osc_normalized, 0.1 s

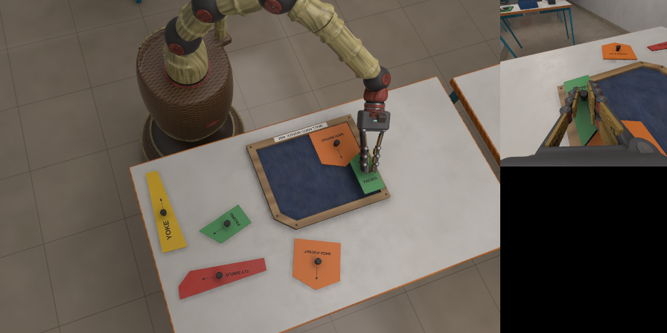R 746 261 92, 69 -47 -55, -57 -82 0, 18. Base. Camera 896 -401 1346, -27 25 -93, 57 82 6

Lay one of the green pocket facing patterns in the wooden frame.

[-0.002, 0.001, -0.035, 0.000, 0.000, 0.000, 0.99, 0.000, 0.000, 0.000]
